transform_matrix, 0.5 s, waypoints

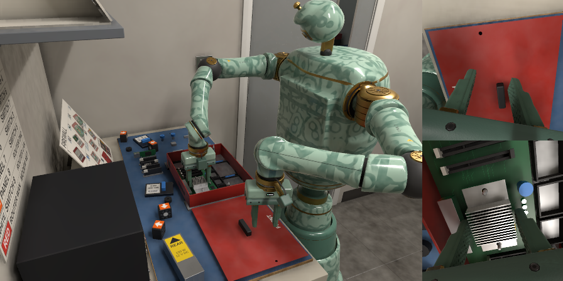R 490 -37 49, -1 -1 -100, -100 -1 1, 57. L 423 307 128, 0 0 -100, 94 -33 0, 44. Base. Camera 788 854 703, -32 -83 -46, -93 36 1
right matrix: 0.006 -1.000 -0.006 0.490 -1.000 -0.006 -0.013 -0.037 0.013 0.006 -1.000 0.049; gripper: 0.057
left matrix: 0.328 0.945 -0.003 0.423 0.945 -0.328 -0.003 0.307 -0.004 -0.002 -1.000 0.128; gripper: 0.044
base: 0.000 0.000 0.000

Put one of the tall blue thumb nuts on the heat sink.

right matrix: 0.140 -0.990 -0.005 0.494 -0.990 -0.140 -0.007 -0.083 0.006 0.006 -1.000 0.088
left matrix: 0.328 0.945 -0.003 0.423 0.945 -0.328 -0.003 0.307 -0.004 -0.002 -1.000 0.129
